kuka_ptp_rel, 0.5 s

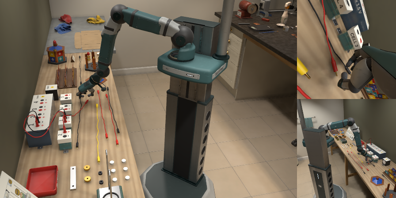R joints 71 68 99 -30 -37, 238 -551 29, -28 -29 -91, 73 -68 0, 10, tips 17 29 106, 18 65 108, 7 43 74. Torso joints 828. Base. Camera 1353 645 947, -72 -47 -50, -55 83 1

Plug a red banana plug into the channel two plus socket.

PTP_REL {A1 -1.65, A2 4.38, A3 -2.24, A4 -2.32, A5 0.24}
GRIP(12.8)
SET_thumb({thumb_x 0.0, thumb_y -0.9, thumb_z 0.0})
SET_index({index_x 0.0, index_y 1.1, index_z 0.0})
